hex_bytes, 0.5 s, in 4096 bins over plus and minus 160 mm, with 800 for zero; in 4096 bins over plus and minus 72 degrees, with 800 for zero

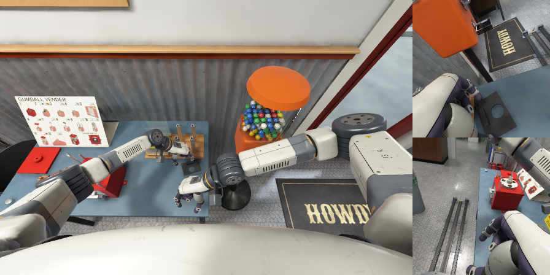R -63 604 121, -14 89 -44, -96 -1 28, 28, tips 15 17 125, 15 76 126, 7 43 74, -10 40 66, -21 39 60. L -112 769 370, 4 99 -16, -96 0 -27, 40, tips 15 -9 124, 15 -85 125, 6 -43 75, -10 -40 66, -22 -39 59. Base. Head 0 56. Camera 864, 0 83 56, 100 0 0

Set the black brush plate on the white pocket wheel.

800800800800800800B608008008008008008008008008008008008008008008006F170694F8097C37CD938800800800800800800800800800800800800800800800800800800800800
